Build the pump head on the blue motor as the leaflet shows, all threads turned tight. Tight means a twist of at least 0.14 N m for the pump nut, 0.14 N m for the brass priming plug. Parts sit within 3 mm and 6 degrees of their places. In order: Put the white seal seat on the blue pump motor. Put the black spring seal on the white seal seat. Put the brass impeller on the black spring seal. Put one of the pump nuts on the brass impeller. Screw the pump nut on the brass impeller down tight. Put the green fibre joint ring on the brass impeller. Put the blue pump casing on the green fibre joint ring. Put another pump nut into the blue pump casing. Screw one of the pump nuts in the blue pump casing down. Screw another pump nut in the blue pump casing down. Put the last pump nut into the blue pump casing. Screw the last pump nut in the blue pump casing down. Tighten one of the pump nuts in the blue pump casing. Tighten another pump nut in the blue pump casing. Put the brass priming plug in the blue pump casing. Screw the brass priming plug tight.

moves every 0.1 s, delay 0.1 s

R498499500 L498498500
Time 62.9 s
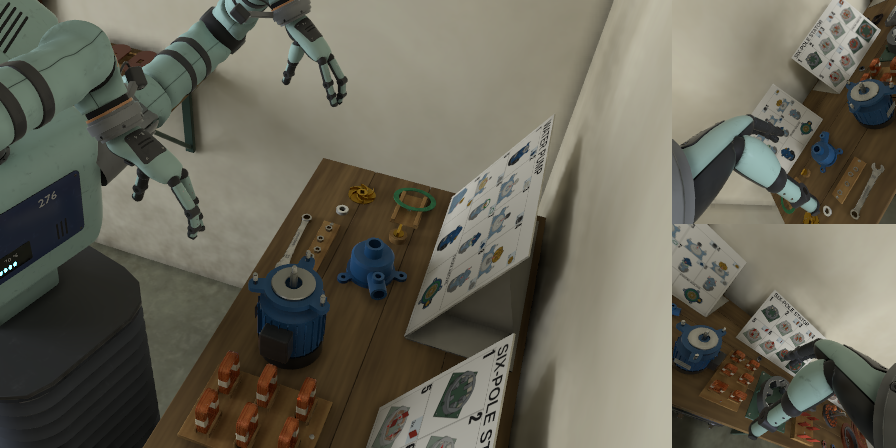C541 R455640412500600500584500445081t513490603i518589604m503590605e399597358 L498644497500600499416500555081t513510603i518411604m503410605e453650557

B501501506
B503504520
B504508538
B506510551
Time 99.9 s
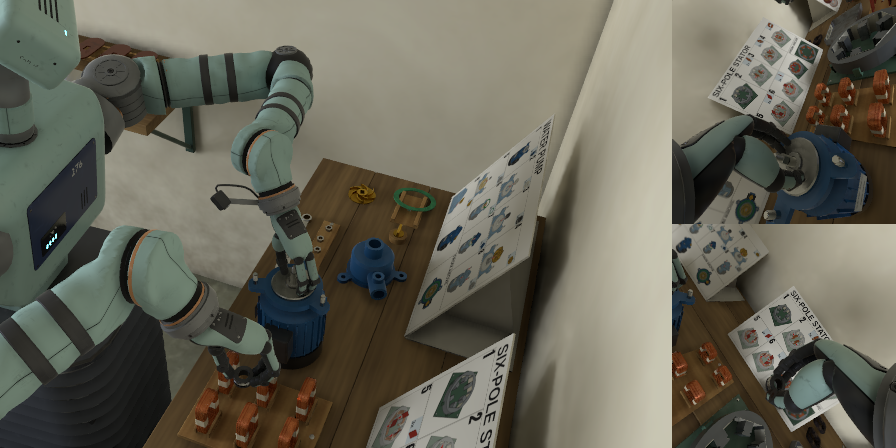C541 R483666370500600500600500491018t513524604i520553605m505554605e404638324 L495690433502600501437500578037t513485604i520435605m506436605e486651525

L500470503
Rt501513497i499494499m500493498 L501455507i500499500
R501498511500497500500 L503453515500497500500
R504498527500492500500 L507461526500492500500
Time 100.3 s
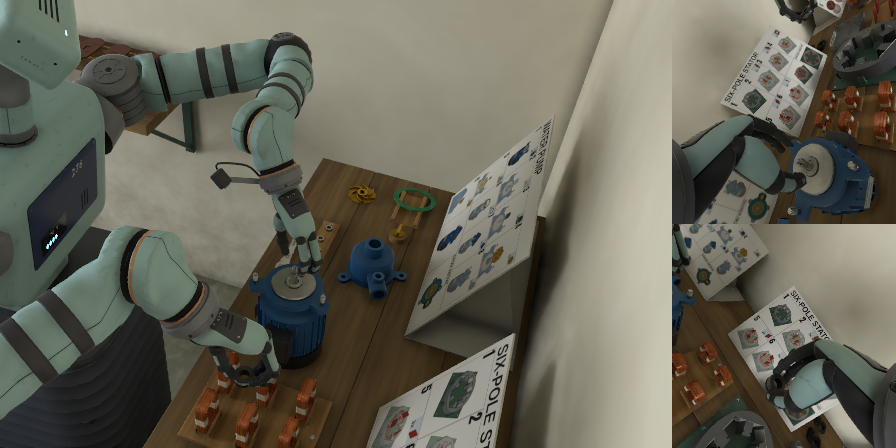C541 R483666371500600500600500491017t513524604i521554606m505553605e406638325 L496675435502600501436500577038t513486604i520436605m506435605e484641527

R508497542500489500500 L511474538499488500500
R510497551500488500500 L515486548499487500500
R511498555500488500500 L517494553500487501500
R511498555500488500500 L517497553500487501500
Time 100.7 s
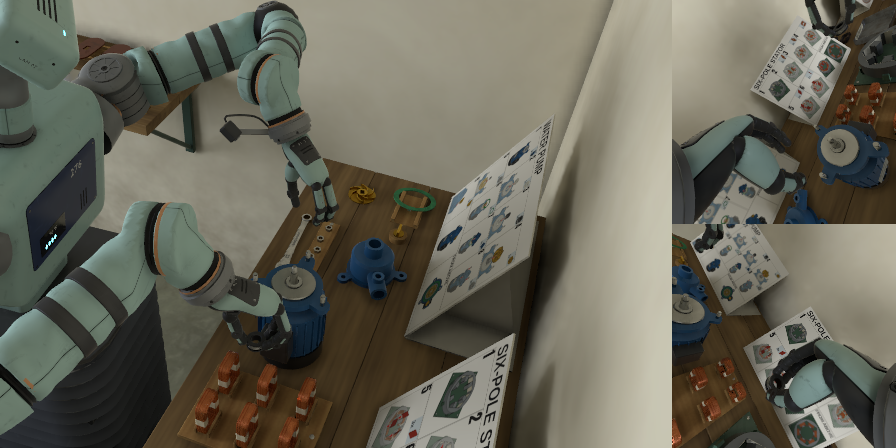C541 R487665390500600500600500508017t513524604i521554606m505553605e421638331 L501666452502600500424501565038t513486604i520435605m506435605e477636543

R510498554500488499500 L516498552500487500500
R509498553501488499500 L515499552501487500500
R509500553501488500500i498493497 L514499549501487500500
R510503553501488500500 L513498542500486500500
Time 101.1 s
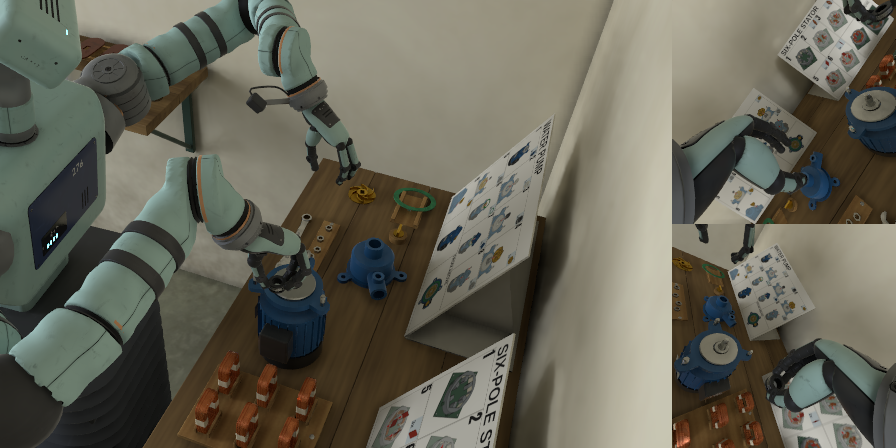C541 R491665414500600499596500526017t513524604i521554606m505553605e438637345 L508665475501600500412501548038t513486604i520435605m506435605e465636559

R509509546501488499500 L509499529500489501500
R506518534501488499500 L503499512
R503519519501490499500 L500498501
R501513506
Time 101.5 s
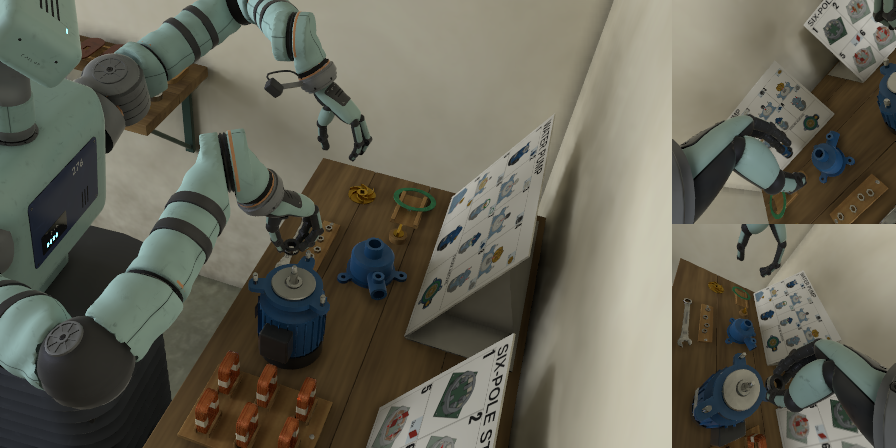C541 R495671433499600499590501543017t513524604i520553605m505553605e447643354 L512666486500600500407500537038t513486604i520435605m506435605e461636562

R499507499
R498502499
hold
R499499500
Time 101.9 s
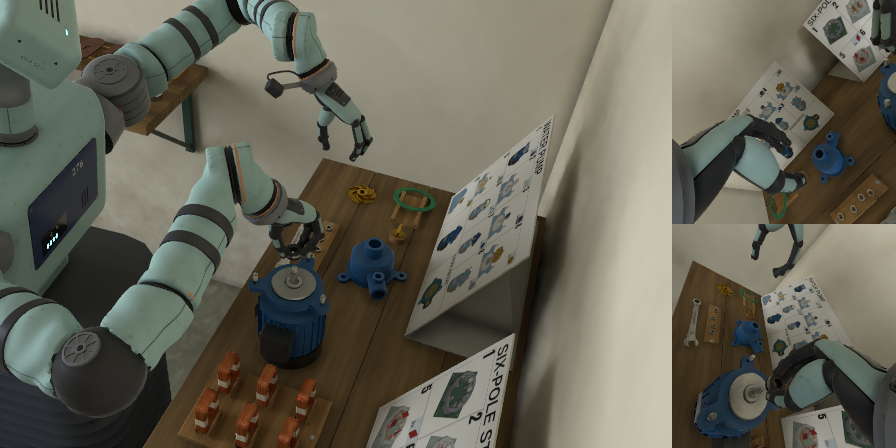C541 R495674433500600500589500545017t513524604i520553605m505553605e448644354 L512665486500600500407500537038t513486604i520435605m506435605e461636562

hold
hold
hold
hold
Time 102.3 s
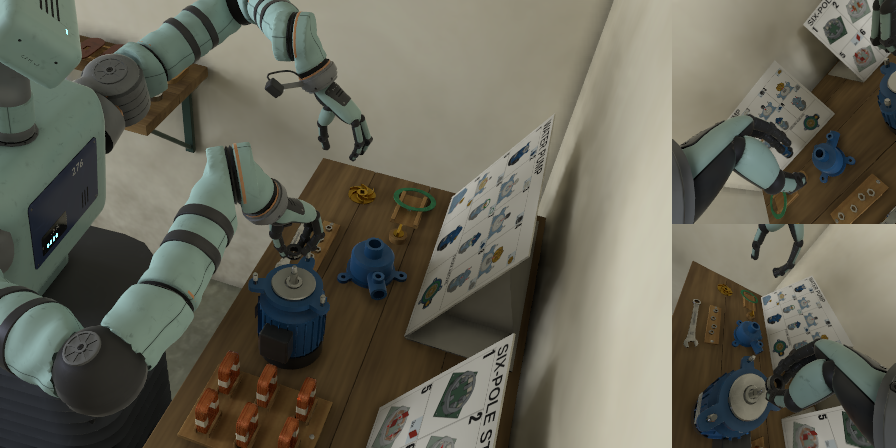C541 R495674433500600500589500545017t513524604i520553605m505553605e448645354 L512665486500600500407500537038t513486604i520435605m506435605e461636562

hold
hold
L498498498
hold
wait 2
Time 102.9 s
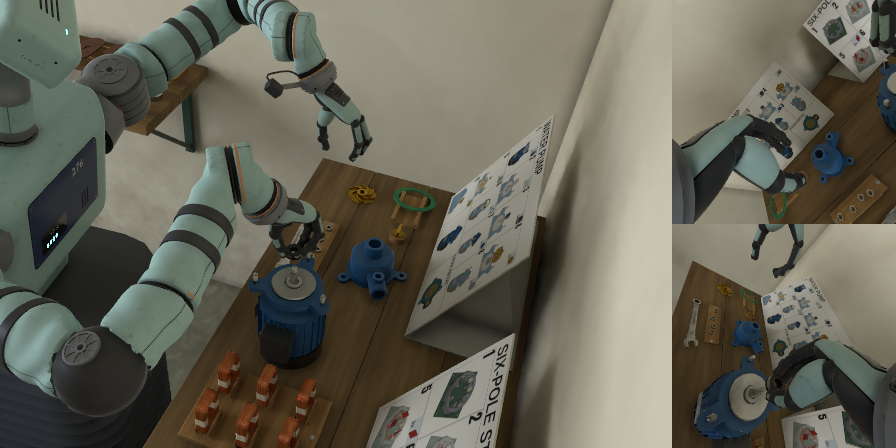C541 R495674433500600500589500545017t513524604i520553605m505553605e448645354 L512665485500600500407500537038t513486604i520435605m506435605e461636562

R499504499500500501500
R499510499
R500515499500500501500
R500517500
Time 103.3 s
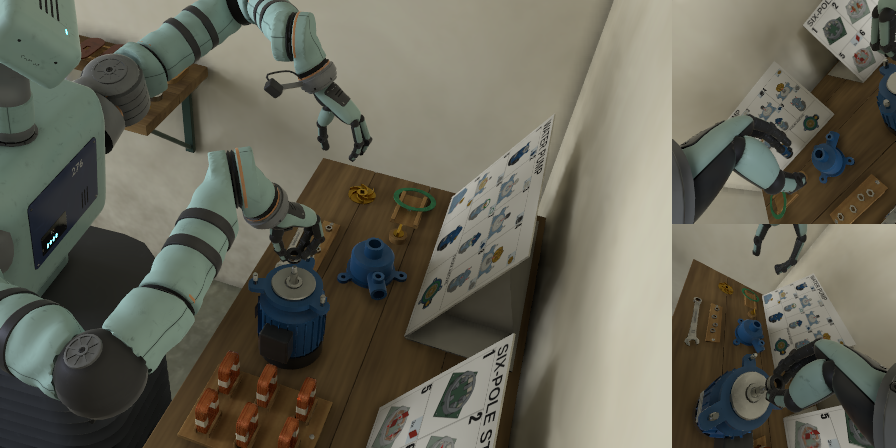C541 R496678433499600500589501545017t513524604i520553605m505553605e448647354 L512665486500600500407500537038t513486604i520435605m506435605e461636562

R499513500500500501500
R498506499
hold
hold
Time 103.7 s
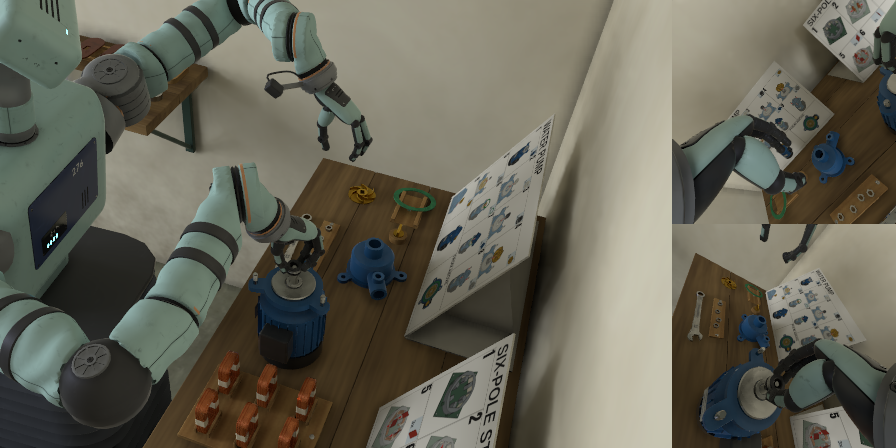C541 R496683433498600500589502545017t513524604i520553605m505553605e448650354 L512665486500600500407500537038t513486604i520435605m506435605e461636562

hold
R499500500
R500502500
R499503500
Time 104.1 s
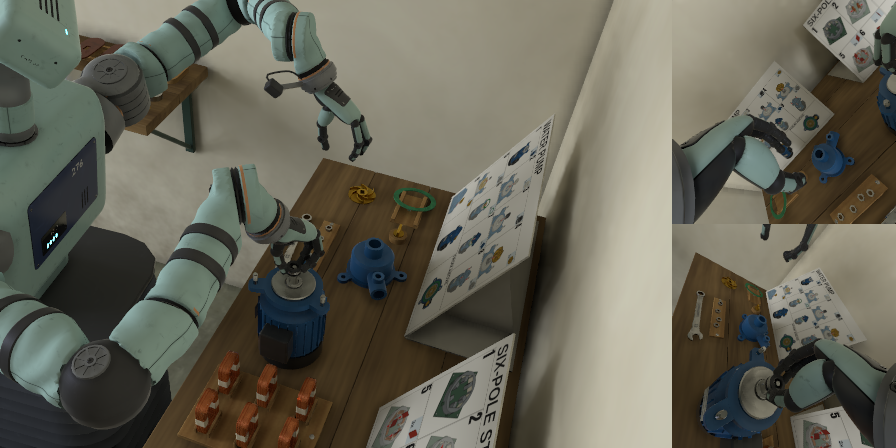C541 R496684433498600500589502545017t513524604i520553605m505553605e448650354 L512665486500600500407500537038t513486604i520435605m506435605e461636562

R498504500
R498504499e501509500
R499503499
R499503500
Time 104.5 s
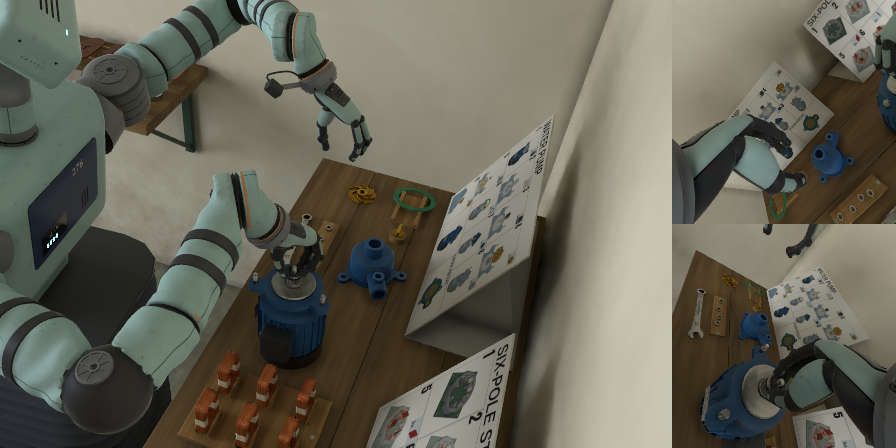C541 R496686433498600500589502545017t513524604i520553605m505553605e449653354 L512665485500600500407500537038t513486604i520435605m506435605e461636562

R499504500
R498504500
R498504500
R499502499
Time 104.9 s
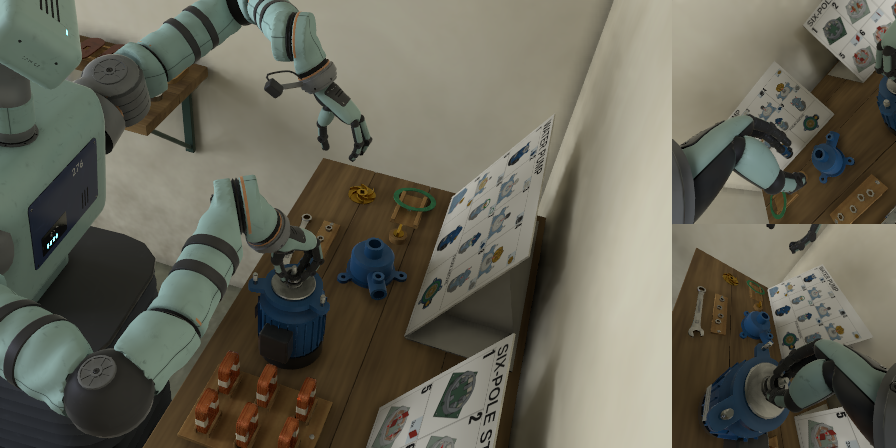C541 R496689433498600500589502545017t512524604i520553605m505553605e449654354 L512665485500600500407500537038t513486604i520435605m506435605e461636562

R499500499
hold
hold
hold
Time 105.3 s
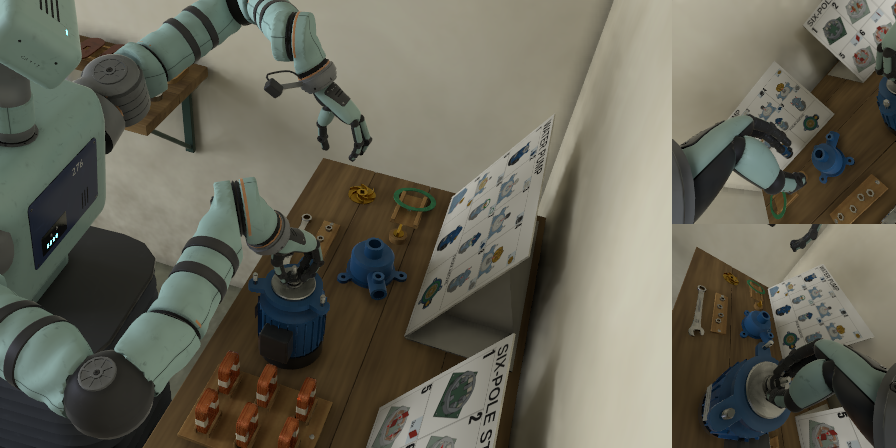C541 R496689433498600500589502545017t512524604i520553605m505553605e449654354 L512665486500600500407500537038t513486604i520435605m506435605e461636562

Rt500507498i500497499m500497498
Rt500501500i500499500m500499500
Rt500499500i500501500m500501500
Rt500499500i500502500m500502500
Rt500498500i500503500m500503500
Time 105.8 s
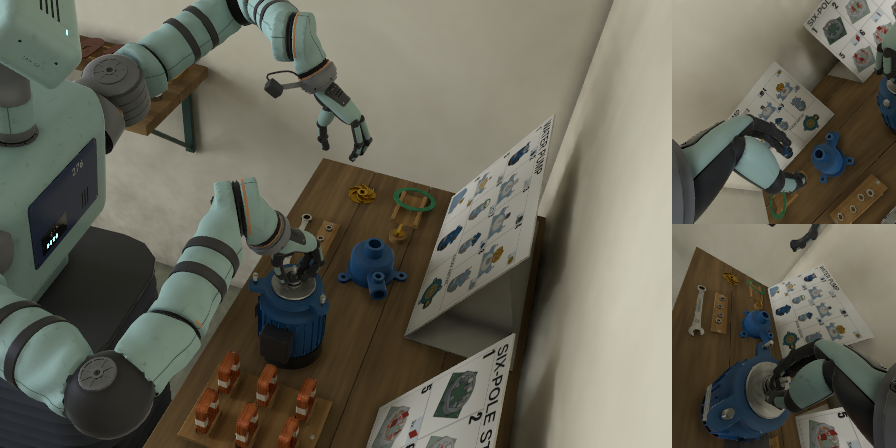C541 R496689433498600500589502545020t512522605i520555605m505554605e449654354 L512665486500600500407500537038t513486604i520435605m506435605e461636562

Rt500498500i500503500m500503500
Rt500493500i500508500m500509500
hold
hold
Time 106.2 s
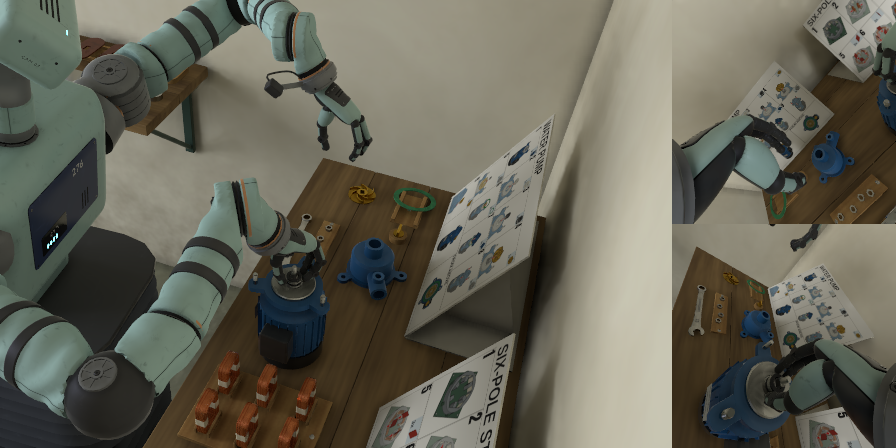C541 R496689433498600500589502545032t512517605i520562605m505562605e449654354 L512665486500600500407500537038t513486604i520435605m506435605e461636562

hold
Rm501500500
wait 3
R498476499
R498453496
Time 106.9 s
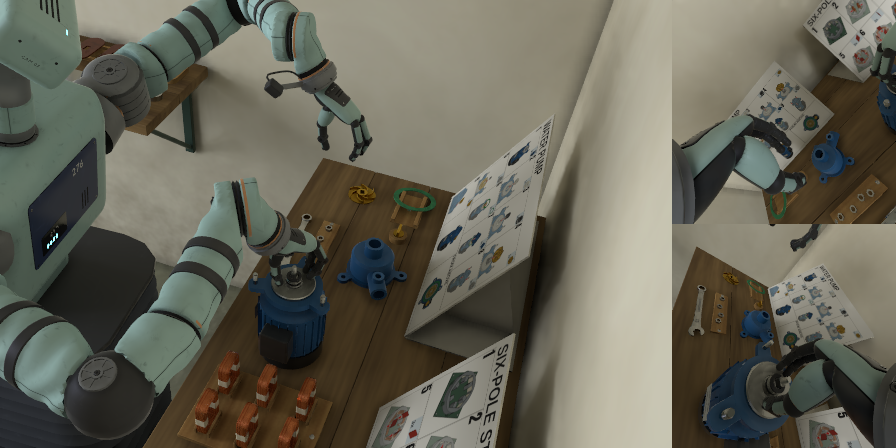C541 R496688433497600500589502545036t512515605i520564605m506563605e448652354 L512665485500600500407500537038t513486604i520435605m506435605e461636562

R496451487 L498498499
R493459477500501500500
R491471464500506500500
R489482453500512499500
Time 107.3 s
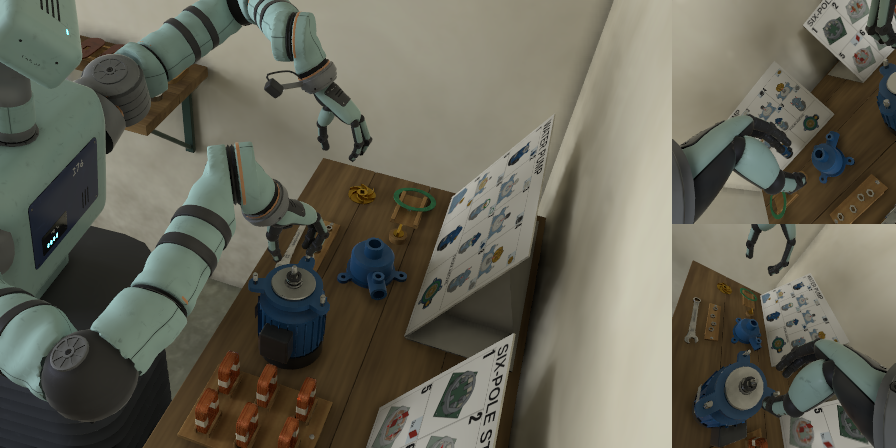C541 R494668426498600500590502544036t512515605i520564605m506563605e442641348 L512665486500600500407500537038t513486604i520435605m506435605e462636562

R488490447500514499500
R488496446500515500500
R488499446499515500500
R487500446499515500500
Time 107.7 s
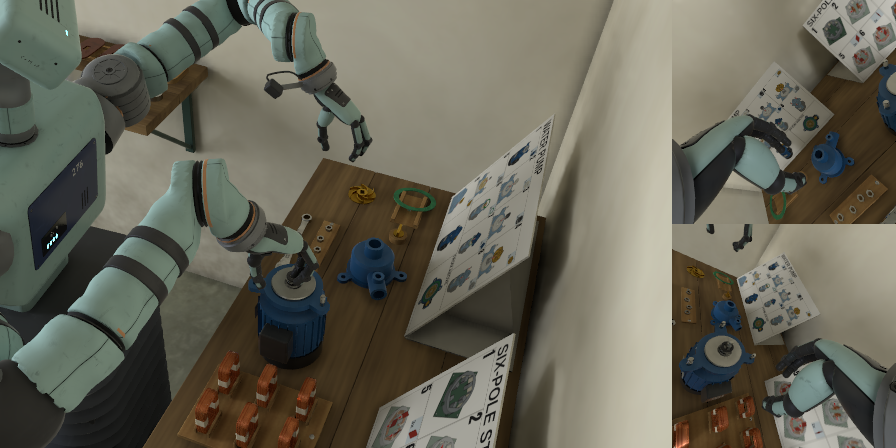C541 R490665403500600501597500523036t512515605i520564605m506563605e426638334 L512665485500600500407500537038t513486604i520435605m506435605e462636562

R487500446500515500500
R488499447500515500500
R489499452499515500500
R491499461499514500500
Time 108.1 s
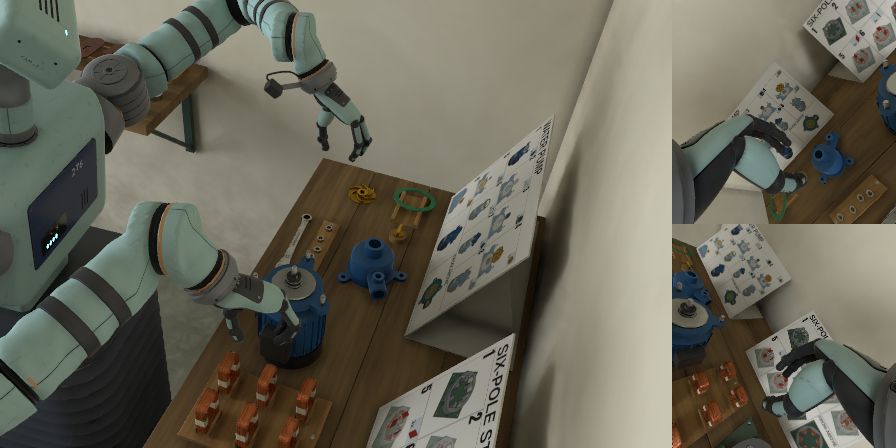C541 R485665379500600501600499501036t512515605i520564605m506563605e409638326 L512665485500600500407500537038t513486604i520435605m506435605e462636562

R494499478499509500500
R498499494
hold
hold
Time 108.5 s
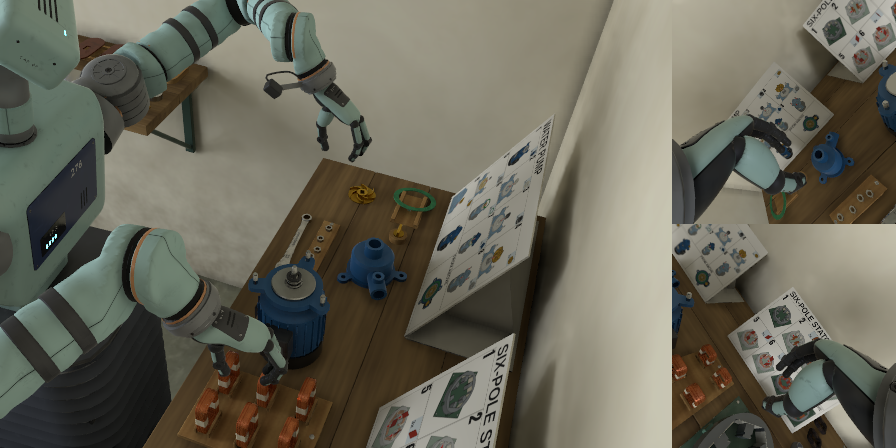C541 R484665371501600500600499490036t512515605i520564605m506563605e405637325 L512665485500600500407500537038t513486604i520435605m506435605e462636562

hold
hold
B498503505
B492511519
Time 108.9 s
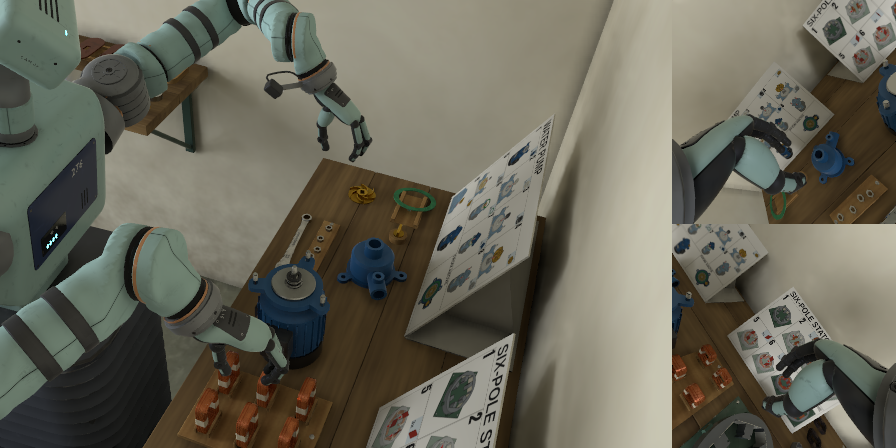C541 R484666372501600500600500491036t512515605i520564605m506563605e406637325 L511665486500600500407500537038t513486604i520435605m506435605e461636563

B485520537
B479526549
B477528553
B479526549
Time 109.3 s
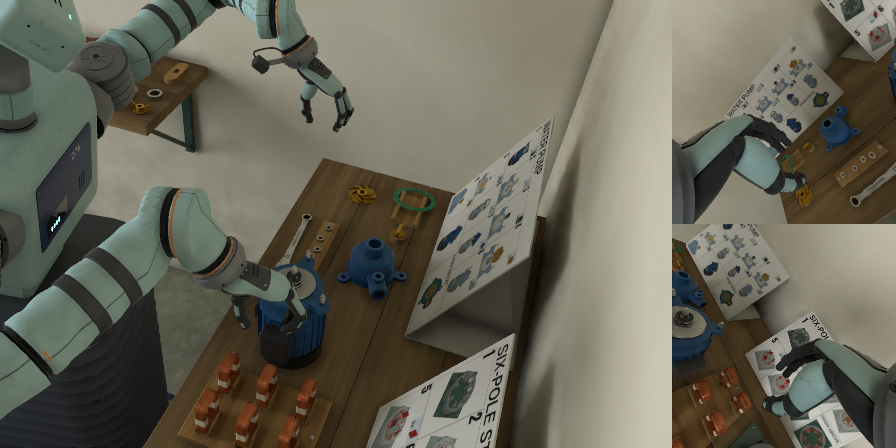C541 R489665400501600500600499505036t512515605i520564605m506563605e418637342 L500665517500600500403500524038t513486604i520435605m506435605e439636585

B486519535
L502499492501500500500 B494509517
hold
hold
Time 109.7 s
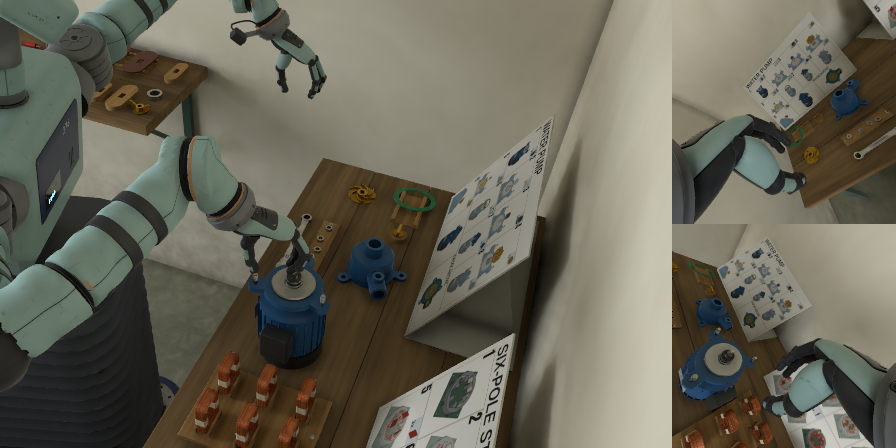C541 R490665413500600500599500511036t512515605i520564605m506563605e422638350 L493665530500600500401500517038t513486604i520435605m506435605e429636594

hold
hold
hold
hold
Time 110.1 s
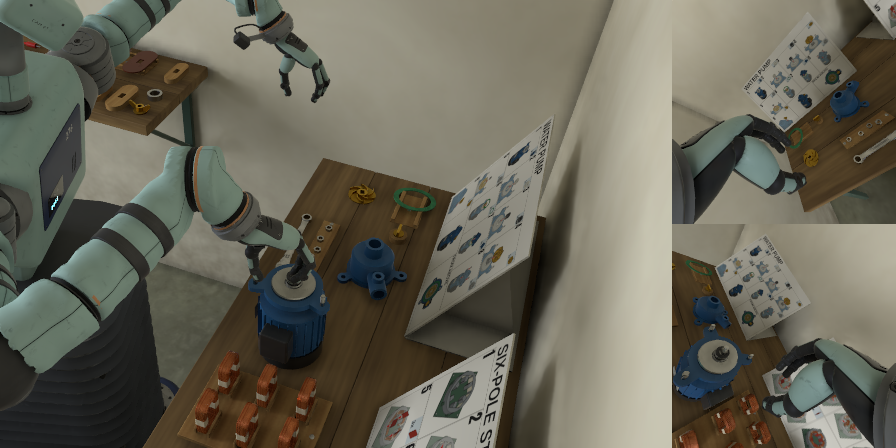C541 R490665412501600500599499511036t512515605i520564605m506563605e423637350 L493665530500600500401500517038t513486604i520435605m506435605e428636594

hold
hold
hold
L501499500500499500500t500503500i500498500m500497500
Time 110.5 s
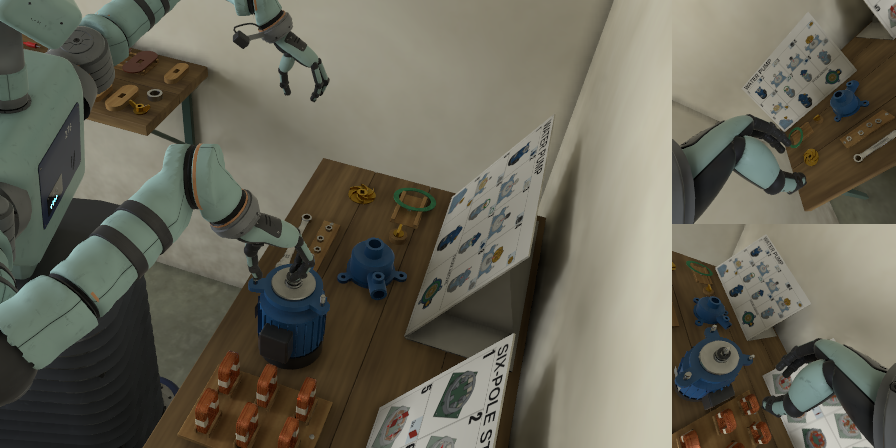C541 R490666412500600500599500511036t512515605i520564605m506563605e423637351 L494666529500600500402500517038t513486604i520435605m506435605e429636594

L506500503500498500500t500508500i500492500m500492500
L525504506500497500500t500514500i500487500m500487500
L543510507t500516500i500486500m500485500
L549516507500498499500i500489500
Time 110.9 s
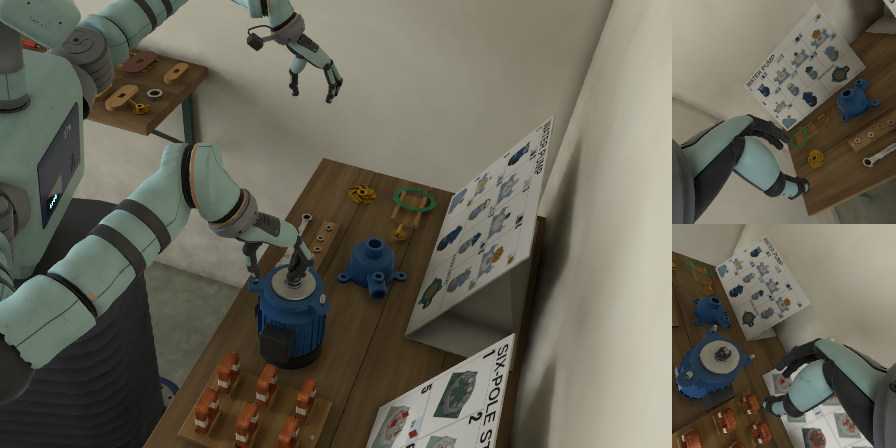C541 R490665412501600500599499511036t512515605i520564605m506563605e423637351 L504668532499600500401499514062t512498604i520423605m506423605e435639591

L548522507500497499500
L542530508500497499500
L535537507500497499500
L525544505
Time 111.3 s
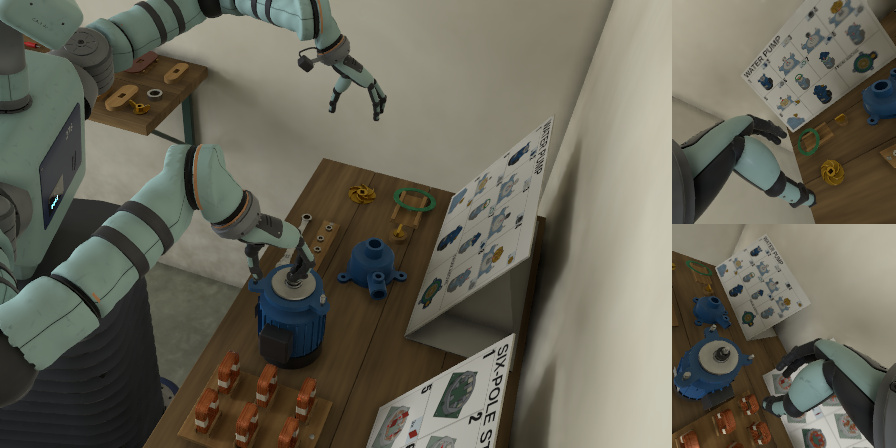C541 R490665412501600500599499511036t512515605i520564605m506563605e423637350 L524681535499600500400499510074t512504604i520417605m506418605e444648585

L516549503500498498500
L509552502500497498500
L503553501500497499500
L500547500500497499500
